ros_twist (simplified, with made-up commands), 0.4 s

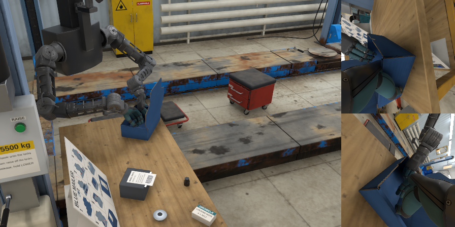R 572 -125 885, 49 12 -86, -39 92 -9, 26, tips 9 34 121, 21 75 125, 4 75 125, -13 75 122. L 523 71 844, 61 40 -68, -31 92 25, 4, tips 17 -41 123, 21 -61 125, 5 -59 123, -12 -55 120. Base. Camera 1613 -1296 1879, -49 71 -51, 82 57 1

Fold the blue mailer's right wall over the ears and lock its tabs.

right_twist: {linear: {x: 0.027, y: -0.011, z: -0.039}, angular: {x: 0.05, y: 0.11, z: -0.05}}
right_gripper: {position: 0.025}
right_thumb: {thumb_x: -0.001, thumb_y: 0.044, thumb_z: -0.006}
right_index: {index_x: 0.000, index_y: -0.013, index_z: 0.000}
right_middle: {middle_x: 0.000, middle_y: -0.005, middle_z: 0.000}
right_ring: {ring_x: 0.000, ring_y: -0.016, ring_z: 0.000}
left_twist: {linear: {x: 0.000, y: 0.000, z: 0.000}, angular: {x: 0.00, y: 0.00, z: 0.00}}
left_gripper: {position: 0.000}
left_thumb: {thumb_x: 0.000, thumb_y: 0.000, thumb_z: 0.000}
left_index: {index_x: 0.000, index_y: 0.000, index_z: 0.000}
left_middle: {middle_x: 0.000, middle_y: 0.000, middle_z: 0.000}
left_ring: {ring_x: 0.000, ring_y: 0.000, ring_z: 0.000}
cmd_vel: {linear: {x: 0.000, y: 0.000}, angular: {z: 0.000}}
